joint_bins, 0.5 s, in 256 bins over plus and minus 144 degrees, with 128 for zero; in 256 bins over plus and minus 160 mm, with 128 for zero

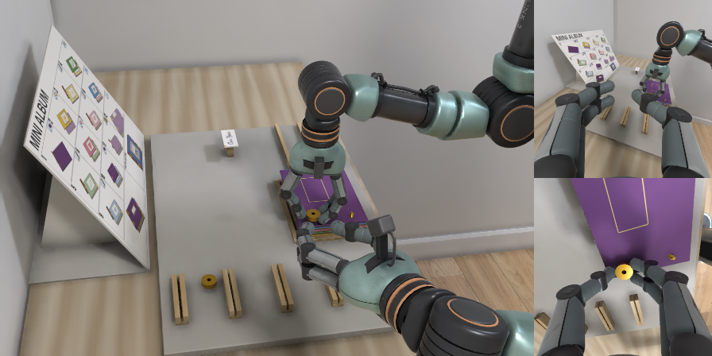R joints 0 -4 106 -3 -106 -169, 412 -220 864, 0 1 -100, -98 21 0, 20, tips 0 -19 145, 12 18 147, -12 18 146. L joints -1 5 106 79 -76 18, 475 41 1045, 28 -94 -20, -96 -29 0, 23, tips 0 21 145, 12 -20 146, -12 -19 146. Torso joints 812. Base. Camera 669 601 1554, -17 -79 -59, -98 19 3

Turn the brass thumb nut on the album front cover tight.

128 128 128 128 128 156 0 128 141 123 128 119 125 128 119 125 128 128 128 128 128 128 47 128 128 128 128 128 128 128 128 128 128 128 128 128
